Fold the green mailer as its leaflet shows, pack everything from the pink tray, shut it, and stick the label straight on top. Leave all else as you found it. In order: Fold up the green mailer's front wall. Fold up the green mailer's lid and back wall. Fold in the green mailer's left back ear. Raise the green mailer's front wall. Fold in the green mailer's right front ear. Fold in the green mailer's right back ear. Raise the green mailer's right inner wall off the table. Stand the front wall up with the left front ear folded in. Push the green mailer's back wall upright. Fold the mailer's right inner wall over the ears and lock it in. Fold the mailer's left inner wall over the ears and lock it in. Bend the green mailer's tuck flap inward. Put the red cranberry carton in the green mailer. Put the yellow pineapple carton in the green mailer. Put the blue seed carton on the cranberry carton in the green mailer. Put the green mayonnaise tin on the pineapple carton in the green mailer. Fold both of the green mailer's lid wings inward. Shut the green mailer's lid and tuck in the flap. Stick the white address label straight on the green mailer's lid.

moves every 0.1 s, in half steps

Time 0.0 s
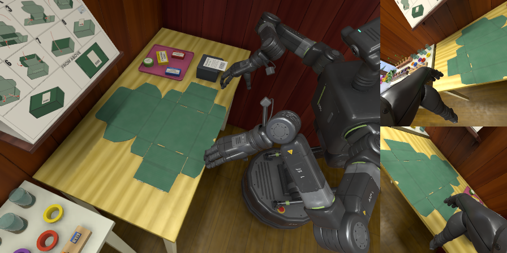C553 R560678438500600500400500504096t515488623i521606624m504606625r487607622l472604602e602647513 L535657338500600500600500496096t515512623i521394624m504394625r487393622l472396602e600648282

R502498500 L502498500
hold
Li501500500r500511501l500502501
Li502500500m501500500r500542494l502524507
Li502500500m502500500r502563467l506554496
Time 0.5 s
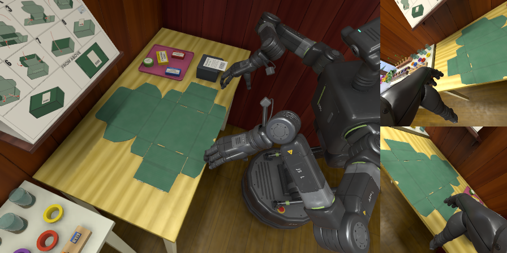C553 R560678438500600500400500504096t515488623i521606624m504606625r487607622l472604602e602647513 L535657338500600500600500496096t515512623i523395624m505394625r487425619l473413608e600648282

Lr503549448l507560468
Lr502521458l504536455
Ll501510466
Ll500500487
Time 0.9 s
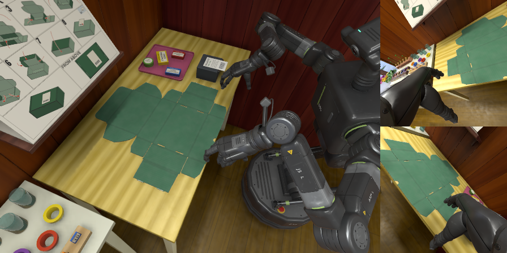C553 R560678438500600500400500504096t515488623i521606624m504606625r487607622l472604602e602647513 L535657338500600500600500496096t515512623i523394624m506394625r490461571l478462566e600648282

Lr500500498
Lr500500498l501500498
Ri501500500r500489501l500498501 Lr500500498
Ri502500500m501500500r500458494l502476507 Lr500500498
Rm502500500r502437467l506446496 Ll500499499
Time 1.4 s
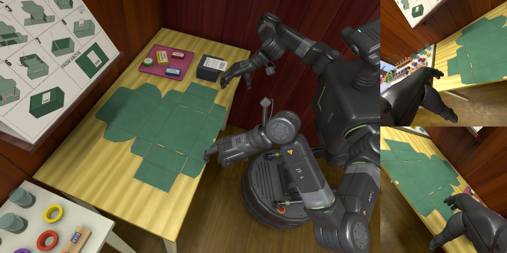C553 R560678438500600500400500504096t515488623i522605624m504606625r487588622l472596606e602647513 L535657338500600500600500496096t515512623i523394624m506394625r490461568l479462561e600648282

Rm502500500r503451448l507440468
Ri501500500l505464455 Lr500499499l500499499
Rl501490466
Rl500501485
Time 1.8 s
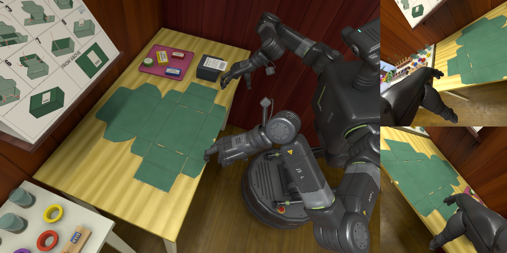C553 R560678438500600500400500504096t515488623i524605624m506606625r490539571l479538566e602647513 L535657338500600500600500496096t515512623i523394624m506394625r490460567l479461560e600648282

Rr500501495
R502492500l500501497 L504490502
R504478500500500502500e504492498 L506478500500500502500e495496508
R506462500e508478497 L506460500e497488514
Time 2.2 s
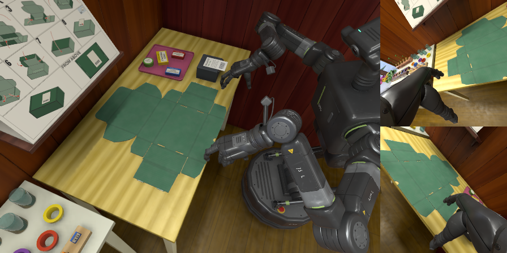C553 R560677438500600500400500504096t515488623i524605624m506606625r490540566l478539560e602647513 L535655338500600500600500496096t515512623i523394624m506394625r490460566l479461560e600648282

R506450500e514464495 L506448500e499476516
R504444500e514456495 L506442500e499466518
R500442502e512454495 L502442500e499462518
R500454502e512462495 L500456502e501468514
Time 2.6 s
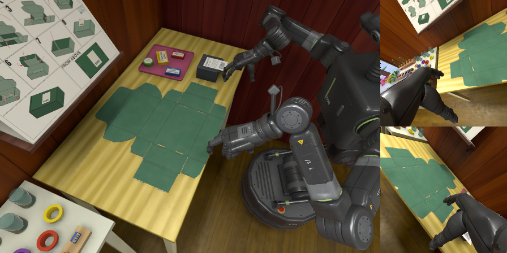C553 R561665438499600500400499504096t515488623i524605624m506606625r490540566l478539560e605638512 L536643338499600500600501496096t515512623i523394624m506394625r490460566l479461560e600641286

R500458500e512462497 L500458502e503468512
R502456500e512458497 L500456502e505464510
R502458500e512458497 L502456500e505464510
R502458500e510458497 L502458500e505466510
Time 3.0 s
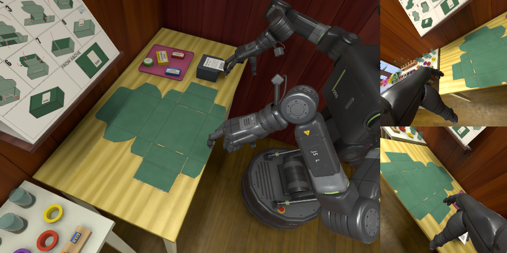C553 R560658438500600500400500504096t515488623i524605624m506606625r490540566l478539560e608629511 L536636338499600500600501496096t515512623i523394624m506394625r490460566l479461560e600634288

R502460500e510460497 L502458502e503466510
R500462502e508464497 L500462500e503470510
R500462502e508464497 L500462500e501472512
R500462500e508464497 L500464502e501474514
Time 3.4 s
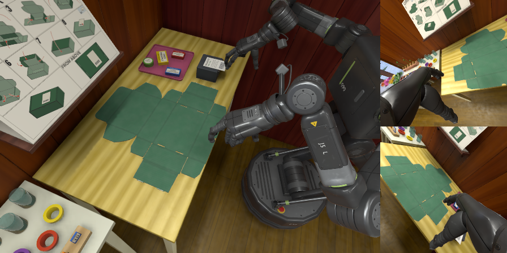C553 R560649438500600500400500504096t515488623i524605624m506606625r490540566l478539560e610621510 L536627338500600500600500496096t515512623i523394624m506394625r490460566l479461560e601628291

R502470500e508466499 L500472502e503478512
Le499494512
R502498502500500498500 L502498500500500498500
hold
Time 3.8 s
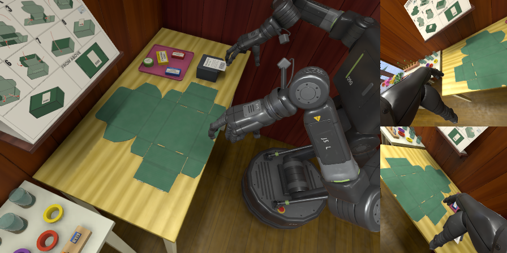C553 R560646438500600500400500504096t515488623i524605624m506606625r490540566l478539560e611617510 L535624338500600500600500496096t515512623i523394624m506394625r490460566l479461560e601626293

hold
R502494500500500502500 L502494500
hold
B501502499
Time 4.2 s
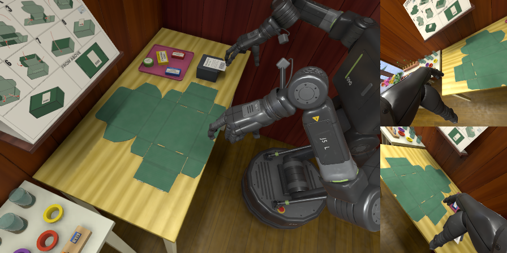C553 R560645438500600500400500504096t515488623i524605624m506606625r490540566l478539560e611617510 L535624338500600500600500496096t515512623i523394624m506394625r490460566l479461560e601626293

B504507497
B508515493
B512522490
B515529487
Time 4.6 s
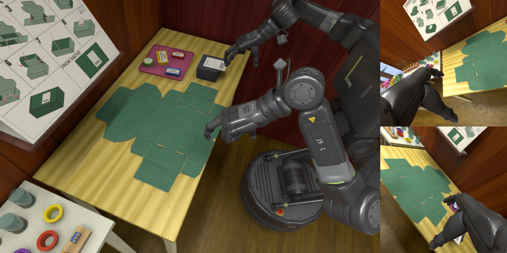C553 R558645436500600500400500506096t515488623i524605624m506606625r490540566l478539560e610617506 L531623336500600500600500494096t515512623i523394624m506394625r490460566l479461560e596625289

B519535485
B523541482
B526546479
B528551477
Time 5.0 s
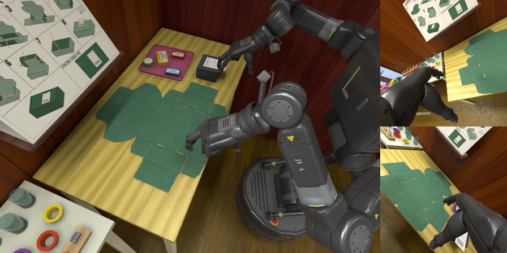C553 R550645426500600500401500511096t515488623i524605624m506606625r490540566l478539560e605617493 L519624327500600500599500489096t515512623i523394624m506394625r490460566l479461560e581625277

B530556475
B532559473
B535562472
B536563471
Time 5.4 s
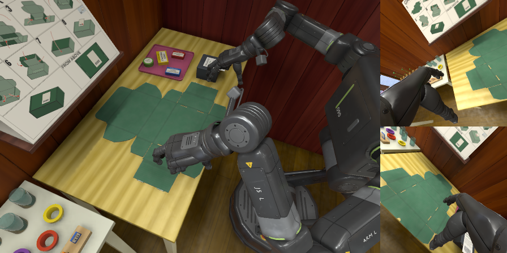C553 R538645411500600500402500519096t515488623i524605624m506606625r490540566l478539560e598617475 L499624315500600500598500481096t515512623i523394624m506394625r490460566l479461560e557625261

B536565471
B536565470
B537566470
B536564471
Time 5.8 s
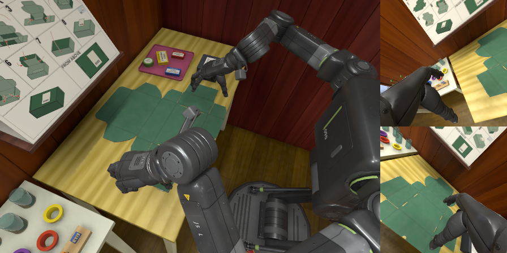C553 R523645397500600500404500527096t515488623i524605624m506606625r490540566l478539560e588617455 L475624304500600500596500473096t515512623i523394624m506394625r490460566l479461560e529625246

B535562472
B534560473
B531557474
B529553476
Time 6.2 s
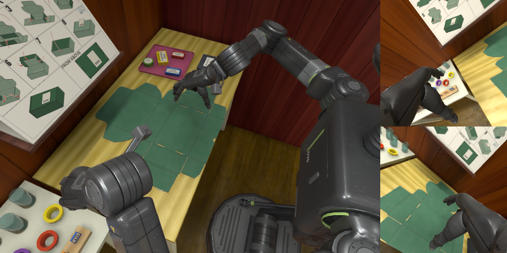C553 R507645384500600500406500534096t515488623i524605624m506606625r490540566l478539560e578617437 L453624296501600500594499466096t515512623i523394624m506394625r490460566l479461560e502625233

B527548478
B524542481
B520537484
B517531486
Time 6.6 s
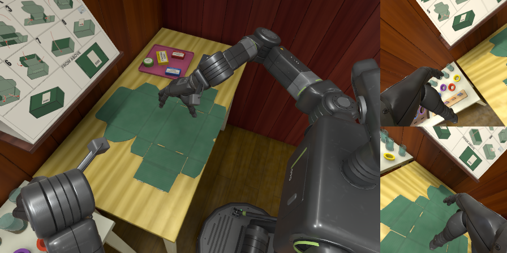C553 R497645377500600500408500539096t515488623i524605624m506606625r490540566l478539560e569617425 L438624291501600500592499461096t515512623i523394624m506394625r490460566l479461560e482625226

B513525489
B509517492
B505511495
hold
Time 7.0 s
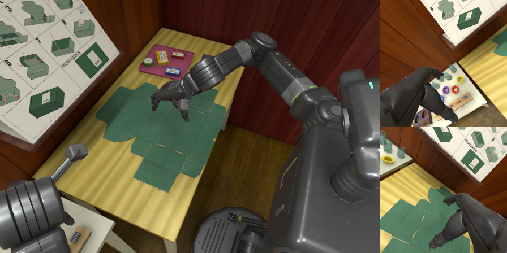C553 R490645373500600500409500542096t515488623i524605624m506606625r490540566l478539560e565617420 L429624289501600500591500458096t515512623i523394624m506394625r490460566l479461560e473625223

hold
hold
hold
hold
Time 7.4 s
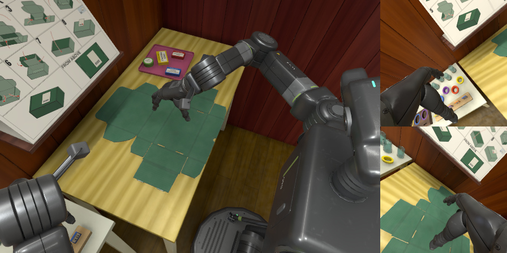C553 R491645373500600500409500542096t515488623i524605624m506606625r490540566l478539560e565617420 L430623290500600500591500458096t515512623i523394624m506394625r490460566l479461560e473625223

hold
hold
hold
hold
hold
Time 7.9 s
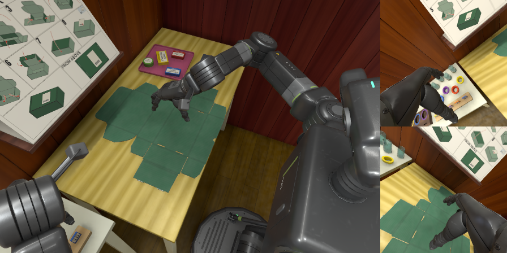C553 R491645373500600500409500542096t515488623i524605624m506606625r490540566l478539560e565617420 L429624290500600500591500458096t515512623i523394624m506394625r490460566l479461560e473625223

R500500498498500500500
R499506492492500499500
R497512486484500497500
R496518480476502496500
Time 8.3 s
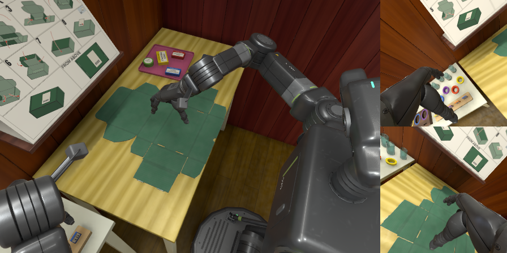C553 R490647371502600493409505542096t515488623i524605624m506606625r490540566l478539560e565618420 L429624289500600500591500458096t515512623i523394624m506394625r490460566l479461560e473625223

R494522471468504495500e504516502
R493526465460504495500e506518502
R491524461452506494500e508524503
R487524457442510493500e510534503
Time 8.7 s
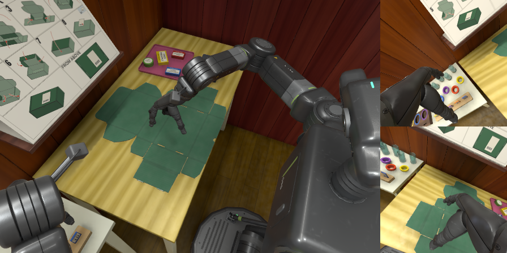C553 R488652362505593463412521542096t515488623i524605624m506606625r490540566l478539560e566622420 L429624289500600500591500458096t515512623i523394624m506394625r490460566l479461560e473626223

R482518454434516493500e510536501
R478512454427520490500e510538501
R473502460421526490500e514538501
R464494471417532487500e514546499
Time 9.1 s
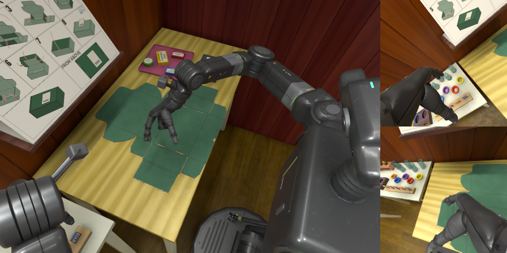C553 R482653352501561420421549536096t515488623i524605624m506606625r490540566l478539560e568630420 L429624289500600500591500458096t515512623i523394624m506394625r490460566l479461560e473626223

R455486488411540487500e518548497
R445484512405548486500e522550498
R435480541401556484500e526550498
R428484575397564482500e528550496
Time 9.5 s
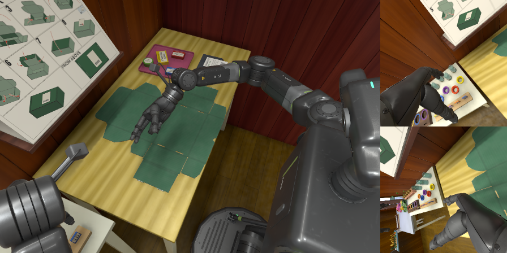C553 R468648355472499404438577517096t515488623i524605624m506606625r490540566l478539560e572640420 L429624289500600500591500458096t515512623i523394624m506394625r490460566l479461560e473626223

R427492607395572480500e531548494
R433506639393578480500e533548493
R445516666391582479500e533542493
R463522686385584479500e533534495
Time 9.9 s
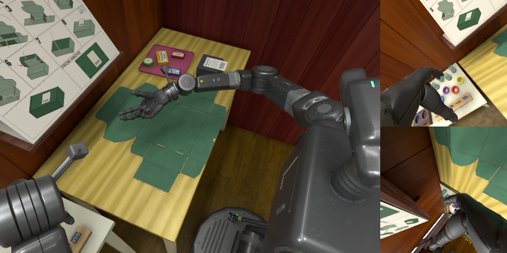C553 R453648388425449457452586482096t515488623i524605624m506606625r490540566l478539560e579649419 L429624290500600500591500458096t515512623i523394624m506394625r490460566l479461560e473625223

R485520687379582482500
R505508671372576490500
R519490644368568500500
R526472606369556512500
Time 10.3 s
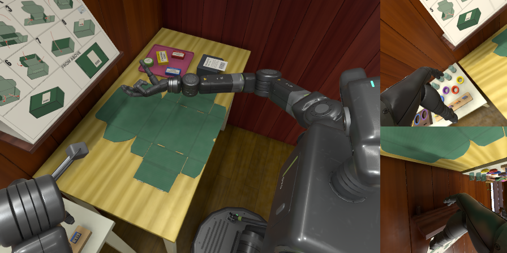C553 R453650422420453537440560447096t515488623i524605624m506606625r490540566l478539560e584653418 L429624290500600500591500458096t515512623i523394624m506394625r490460566l479461560e473625223

R528456574372546520500e504500500
R530446553378538526500e500488506
R536440551377538530500e497484508
R544458558378542526500e496488506
